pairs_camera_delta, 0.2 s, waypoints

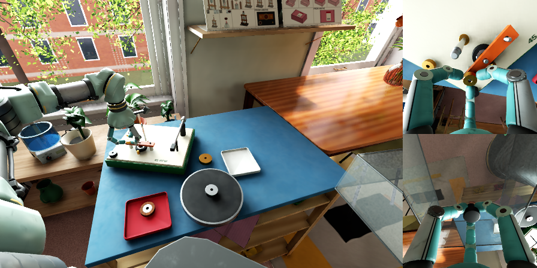R 456 107 236, 0 79 62, -91 -25 32, 15, tips 0 -13 144, 14 10 144, -13 10 145. L -283 29 698, 0 79 62, 87 31 -39, 27, tips 0 22 132, 19 -11 132, -19 -10 132. Base. Head 24 38. Camera 533, 0 -79 -62

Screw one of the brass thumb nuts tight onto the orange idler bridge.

R: position x=+0 y=-1 z=-1 grip=+27 thumb thumb_x=+3 thumb_y=+28 thumb_z=-20 index index_x=-46 index_y=-25 index_z=-62 middle middle_x=+45 middle_y=-23 middle_z=-53 | L: position x=+0 y=+1 z=+0 rotation rx=-0.1 ry=-30.9 rz=-24.3 grip=+1 thumb thumb_x=+0 thumb_y=+0 thumb_z=+0 index index_x=+0 index_y=+0 index_z=+0 middle middle_x=+0 middle_y=+0 middle_z=+0 | base forward=+0 left=+0 turn_left=+0.0
